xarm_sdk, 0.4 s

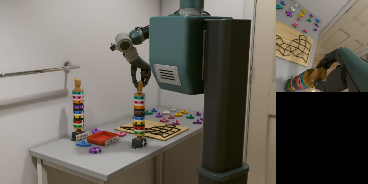R 556 -181 300, 0 0 -100, 8 -100 0, 23, tips 15 27 125, 24 64 126, 6 64 125, -10 40 65, -21 40 58. Base. Camera -722 771 557, 79 -58 -18, -59 -81 0
arm.set_servo_cartesian([555.9, -181.3, 299.8, 179.8, 0.3, 4.4])
arm.set_gripper_position(200)
arm.move_thumb(15.3, 26.7, 124.5)
arm.move_index(24.4, 64.2, 126.2)
arm.move_middle(6.4, 64.5, 125.4)
arm.move_ring(-9.9, 40.4, 64.6)
arm.move_little(-21.1, 39.6, 58.4)
base.move(0.0, 0.0, 0.0)

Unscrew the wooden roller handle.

arm.set_servo_cartesian([555.6, -181.6, 300.2, 179.9, 0.4, 58.7])
arm.set_gripper_position(68)
arm.move_thumb(16.3, 42.6, 120.6)
arm.move_index(22.3, 54.2, 123.1)
arm.move_middle(5.8, 58.2, 123.1)
arm.move_ring(-9.9, 40.0, 60.1)
arm.move_little(-20.1, 39.6, 55.4)
base.move(0.0, 0.1, 0.0)
